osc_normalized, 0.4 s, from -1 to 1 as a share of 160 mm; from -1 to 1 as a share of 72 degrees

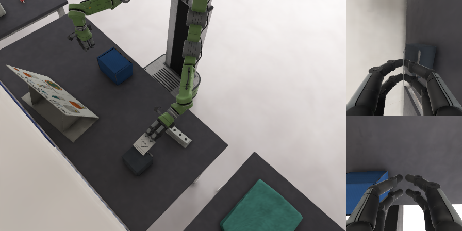R 598 -156 141, 0 0 -100, 2 -100 0, 4, tips 19 -10 146, 18 10 147, -18 10 147, -18 -11 147. L 709 509 138, 94 1 -35, -35 0 -94, 0, tips 18 3 146, 18 -8 146, -18 -7 146, -18 4 145. Base. Camera 1060 875 1372, -38 -27 -89, -71 70 9

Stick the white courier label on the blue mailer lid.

[-0.001, -0.003, 0.000, 0.000, 0.000, 0.000, 0.93, 0.000, 0.000, 0.000, 0.000, 0.000, 0.000, 0.000, 0.000, 0.000, 0.000, 0.000, 0.000, -0.106, -0.549, 0.216, -0.002, 0.165, 0.002, 1.00, 0.000, 0.000, 0.000, 0.000, 0.000, 0.000, 0.000, 0.000, 0.000, 0.000, 0.000, 0.000, 0.000, 0.000, 0.000]
